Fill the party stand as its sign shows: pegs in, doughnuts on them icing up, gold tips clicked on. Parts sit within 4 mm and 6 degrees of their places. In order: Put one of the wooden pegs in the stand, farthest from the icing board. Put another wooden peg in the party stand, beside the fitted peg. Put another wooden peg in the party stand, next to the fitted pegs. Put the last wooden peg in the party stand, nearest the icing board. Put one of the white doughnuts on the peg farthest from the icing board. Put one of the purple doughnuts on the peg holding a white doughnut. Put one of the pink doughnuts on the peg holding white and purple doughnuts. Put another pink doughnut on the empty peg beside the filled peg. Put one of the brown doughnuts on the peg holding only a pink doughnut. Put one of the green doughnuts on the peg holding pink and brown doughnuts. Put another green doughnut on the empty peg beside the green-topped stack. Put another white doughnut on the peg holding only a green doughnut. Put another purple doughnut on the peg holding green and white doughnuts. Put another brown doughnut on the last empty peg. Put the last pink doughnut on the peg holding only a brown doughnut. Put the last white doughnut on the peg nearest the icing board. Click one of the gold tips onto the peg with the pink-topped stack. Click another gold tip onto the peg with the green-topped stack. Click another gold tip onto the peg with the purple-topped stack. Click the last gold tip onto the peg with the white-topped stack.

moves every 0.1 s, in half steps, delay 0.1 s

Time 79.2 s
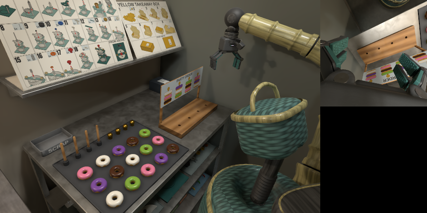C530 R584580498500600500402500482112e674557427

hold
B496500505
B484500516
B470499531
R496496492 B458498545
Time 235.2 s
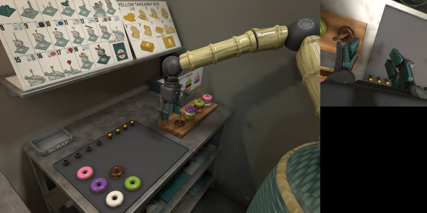C530 R514625456501600501438501422074e627530446

R423510430e421496483
R420514433e417500482
R418516436e415504481
R417516438e413508477
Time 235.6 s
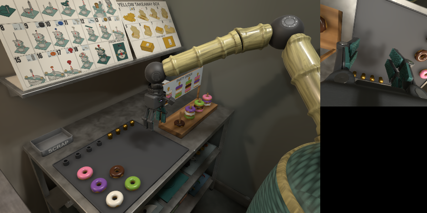C530 R497627440501600500437501422074e609528442

R416518439e414510475
R414518441499502502500e413514474
R414518441e415516471
R416518439e416518466
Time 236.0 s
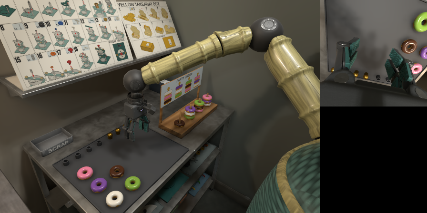C530 R475631425501600500437500422074e584531435

R417518440e419520466
R416516439e418524463
R416516439e419526459
R416520439e420530457
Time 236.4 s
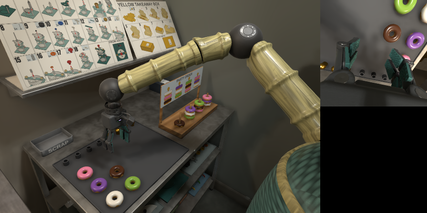C530 R456635412501600500437500423074e565537426

R416520442e422532454
R422524444e427534455
R430530450e433538459
R446534461e449534468
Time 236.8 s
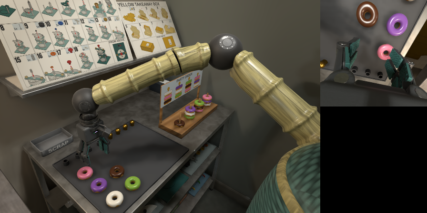C530 R438640399501600500437500423074e548545416

R471534479e470526483
R489524495
hold
R500502500
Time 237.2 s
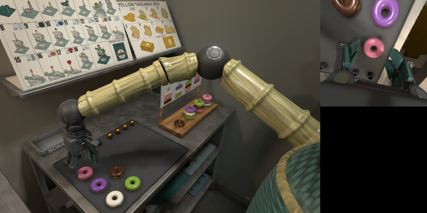C530 R432647395500600500437500423074e544549414

hold
hold
R501518498
R501536498
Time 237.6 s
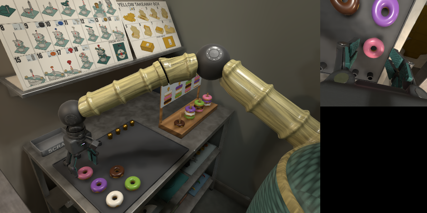C530 R432647395500600500437500423074e543549414

R501540498
R500530500
R500516500
hold
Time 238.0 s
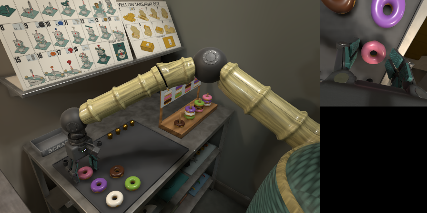C530 R432654395500600500437500422074e542552414

hold
hold
R500498500500500500474
hold
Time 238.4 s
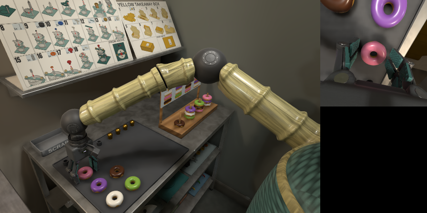C530 R432655395500600500437500422073e542552414

hold
hold
R500492500e504502505
R500474500
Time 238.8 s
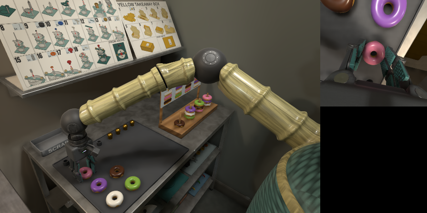C530 R432654395500600500437500422049e542552414

R506454505
R521438512
R542440528e547458524
R561450546e564460541
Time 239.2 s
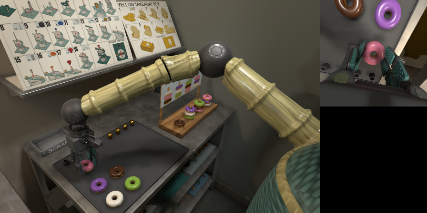C530 R435644397500600500437500422049e545547415

R575464557e575460547
R581474558e579464547
R583480560e581470546
R584482561e582474544
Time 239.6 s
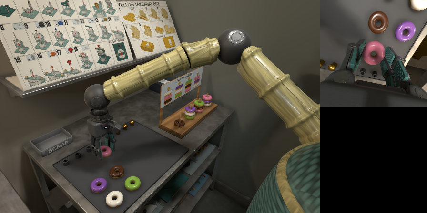C530 R454636410499600500437500422049e566537427

R584482561e581476541
R583482560e581480538
R582482561e583482535
R582480561e584484531
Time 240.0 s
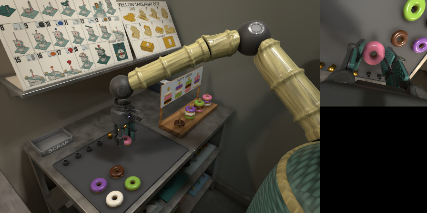C530 R473632424499600500437500422049e585532435

R583480560e585486529
R583482560e585488526
R583482560e584490524
R583482560e585494522
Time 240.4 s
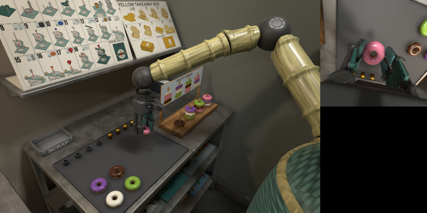C530 R491628437500600500437500422049e604529441

R580484563e585496519
R578486566e582500517
R574486568e577504516
R572490571e573510515
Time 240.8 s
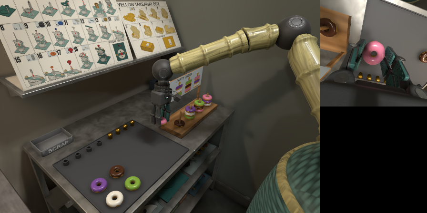C530 R509625451500600500437500422049e623529445

R568494576e568514515
R566498579e564516514
R560498578e555516512
R552500572e546518511
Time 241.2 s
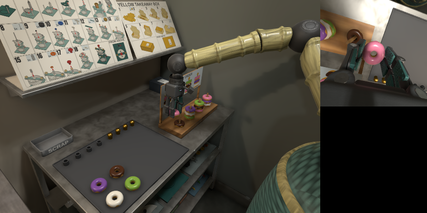C530 R524624468500600500437499422049e637533448

R542500558e536514508
R531500542501498498500
R518500523
R504500508
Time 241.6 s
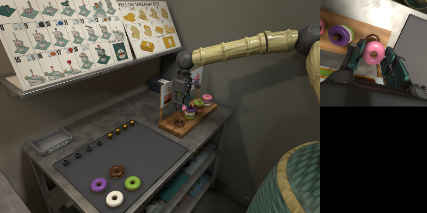C530 R531624478500600500438500422049e643535450

hold
R498498499
hold
R500506497
R498520496
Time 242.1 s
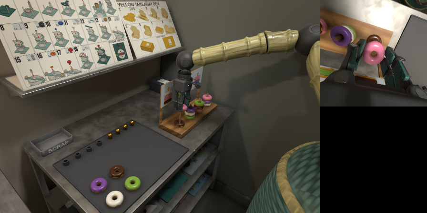C530 R532624478500600500438500422049e643535450

R497536498
R498546499e495520511
R500554500e495524514
R500562500e492524514
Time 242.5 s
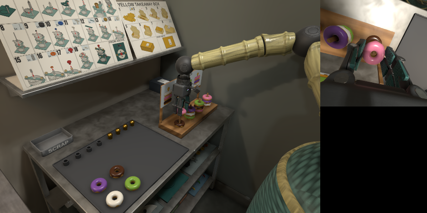C530 R531633478500600500437500422049e642539452

R500556497e491520513
R498538499e494514508
R500520500
R501508498
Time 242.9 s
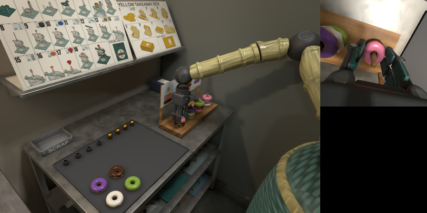C530 R531643478501600500438500422049e640542454

hold
hold
R498502499500500500525
hold
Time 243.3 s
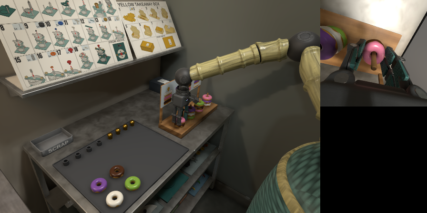C530 R531644478500600500438500422049e640542454

R500502500
hold
R501494498
R500474500
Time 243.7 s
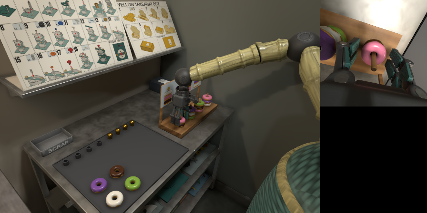C530 R531644478500600500438500422074e640542454

R498450499
R496430495e512476487
R492422487e509474484
R478436465e494470481
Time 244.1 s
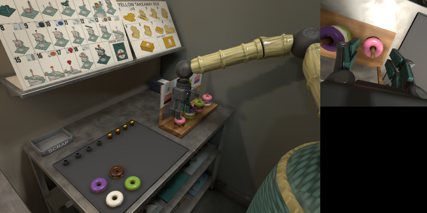C530 R530630477500600500438500422074e642537451

R464460437e476470482
R452484419e462474485
R448502411e452478485
R446512407e444482485
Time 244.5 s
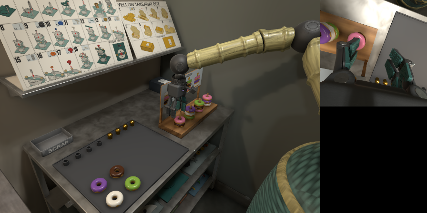C530 R522625463500600500438501422074e637532448

R447512405e442482485
R447512405e440484484
R447514405e437486482
R446516407e434486479
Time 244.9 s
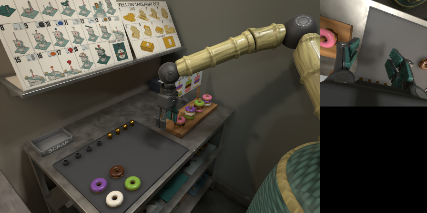C530 R509629440501600501438501422074e620527443

R448516408e432488478
R446514407499502502500e430490477
R448514408e430492474
R448516408e426492469
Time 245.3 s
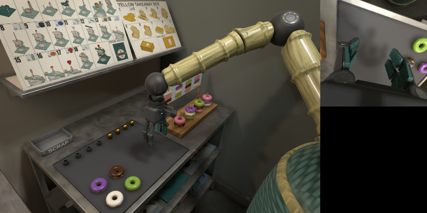C530 R498631422500600500437501422074e608525439

R448516408e426494466
R446514407e425496463
R446514407e425500461
R446514407e426502459
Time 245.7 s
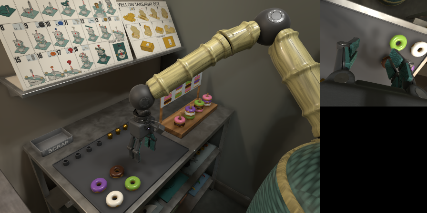C530 R485635399500600500437500422074e587523429

R448516408e426502456
R448516408e425504453
R449518409e428508453
R452526416e431512455
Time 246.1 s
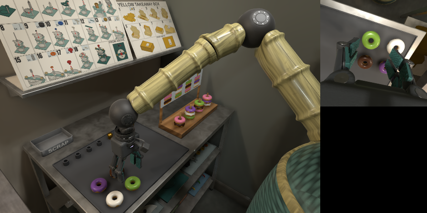C530 R474639381500600500437500422074e574523421

R460532429e438516460
R474532454e457516474
R488530476
R497518493
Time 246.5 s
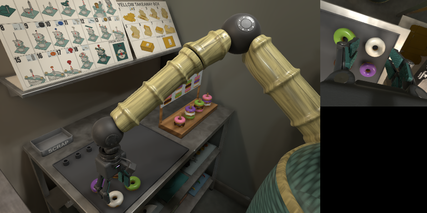C530 R466646367500600500437500422074e559527412

hold
hold
hold
R500518500
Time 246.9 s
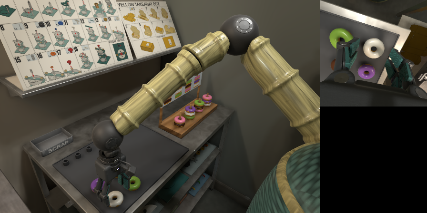C530 R467647367500600500437500422074e559527412

R500536500
R498538499
R498530499e486516502
R502516501
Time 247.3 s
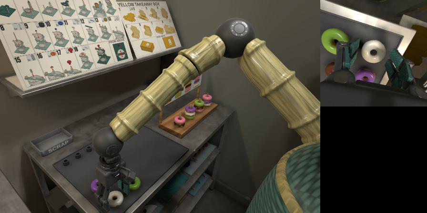C530 R466654367500600500437500422074e556530412

R502506501
hold
hold
R500500500500500500474
hold
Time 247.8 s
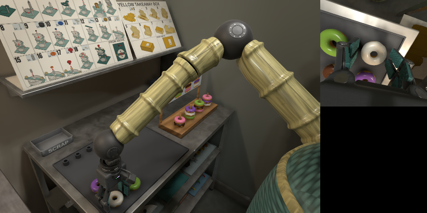C530 R466655367500600500437500422074e556531412

hold
hold
hold
hold
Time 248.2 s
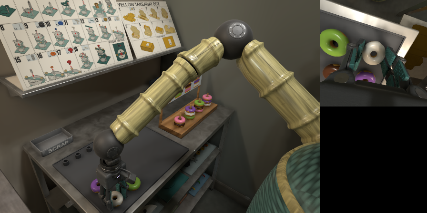C530 R466655367500600500437500422049e556531412

R500490500
R500472500
R506450509
R516436526e543474519
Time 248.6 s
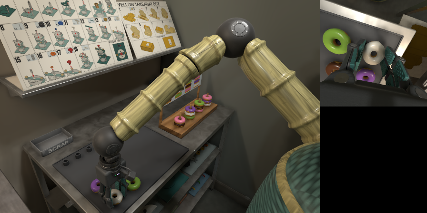C530 R467649368500600500437500422049e559528412

R528440550e559478535
R543454573e571482546
R552468589e577488550
R553478595e577494550
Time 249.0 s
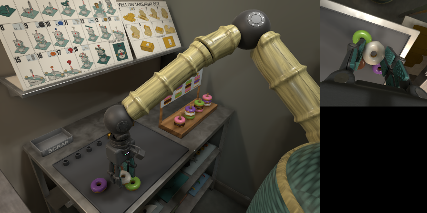C530 R474639380499600500437500422049e569524418

R554482593e577498548
R553482595e576498545
R554482593e576500542
R554484593e575504539
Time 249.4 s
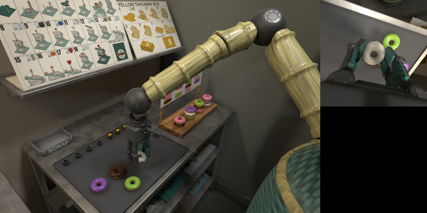C530 R486635401499600500437499422049e587523429

R554484593e578506536
R554482593e575506532
R553482595e575508529
R553484595e572510527
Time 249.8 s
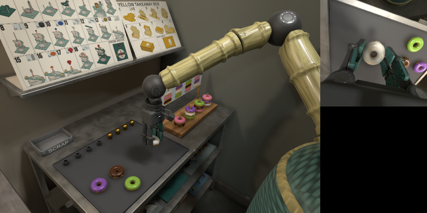C530 R500631425499600500437499422049e609525440

R554484593e571510524
R554482593e568512522
R551482593e566512518
R553484595e563514516
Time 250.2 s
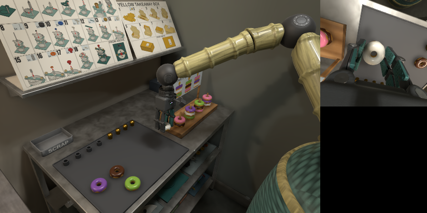C530 R511628443499600499437499422049e622527444

R554486593e560516516
R554488593e557518514
R552490592e552520513
R547494585e545520513
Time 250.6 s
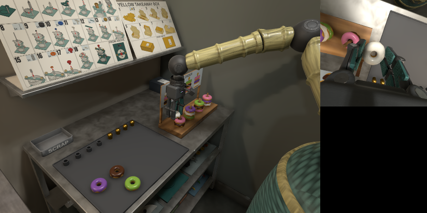C530 R523625464500600500437499422049e635531447

R540498571
R528500550
R515500528
R504500508
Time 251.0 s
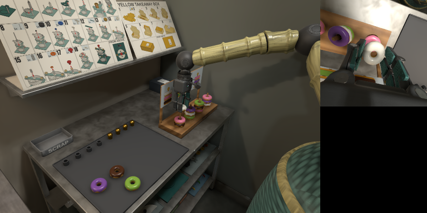C530 R531624478500600499437499422049e643535450

hold
R498498499
hold
hold
R498516499
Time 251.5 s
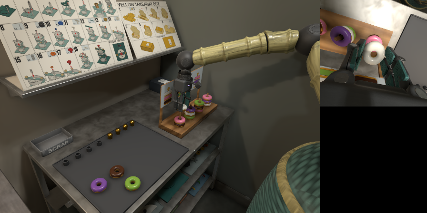C530 R532624478500600500437500422049e644535449

R497534498
R500548497500498500500e495522514
R500554497e497526515
R500548500
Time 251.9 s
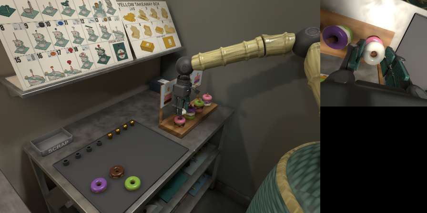C530 R531634478500600500438500422049e642539452

R500534500
R498516499
hold
hold
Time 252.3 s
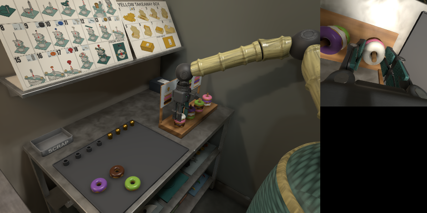C530 R531638478500600500438500422049e641540453

R500502500500500500521
hold
hold
hold
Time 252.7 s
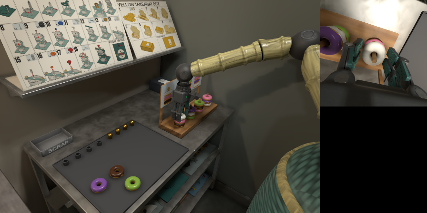C530 R531639478500600500438500422070e641540453

hold
hold
R498486499
R500464497
R493448490e505482489
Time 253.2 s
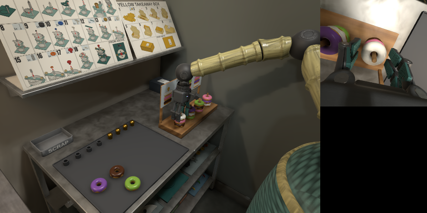C530 R531637478500600500438500422070e642538452

R483444476e497478488
R466454455e479474485
R447470433e459474485
R435486419e444476485
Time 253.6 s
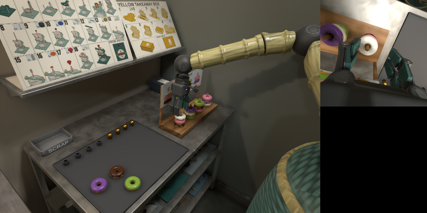C530 R526626471500600500438500422070e637533449

R430498420e434480485
R423506435e425490488
R415512464e416504494
R410520499e413520501
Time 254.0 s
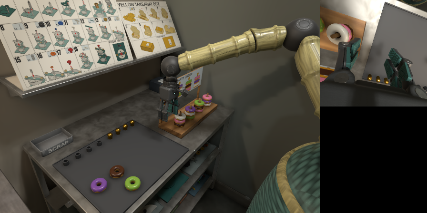C530 R512625457500600500438500422070e625530446

R411524532e415534508
R417528554e420544509
R419528565e423550508
R419530568502502501500e421554507
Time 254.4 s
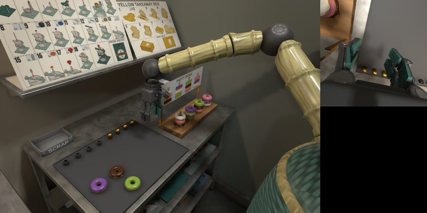C530 R492630461501600500438500422070e606537447

R421530569e420558504
R426534565
R434540558
R451542544
